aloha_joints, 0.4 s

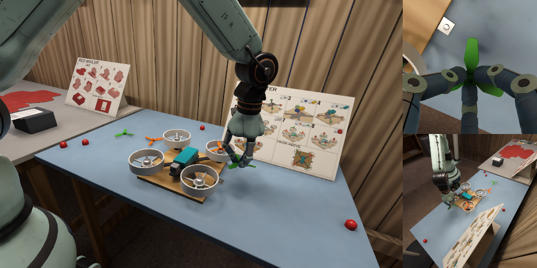R joints 44 28 97 9 47 36, 352 -362 107, 1 -2 -100, 8 -100 2, 10, tips 0 -13 146, 12 7 146, -11 6 146. Torso joints 218. Base. Camera -109 -419 406, 83 33 -45, 40 -92 7
[0.773, 0.490, 1.701, 0.158, 0.816, 0.622, 0.07, 0.000, -0.013, 0.146, 0.012, 0.007, 0.146, -0.011, 0.006, 0.146, 0.218, 0.000, 0.000, 0.000]

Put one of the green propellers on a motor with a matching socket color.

[0.759, 0.310, 2.013, 0.182, 0.694, 0.667, 0.00, 0.000, -0.005, 0.142, 0.001, 0.000, 0.140, 0.000, 0.000, 0.140, 0.218, 0.000, 0.000, 0.000]
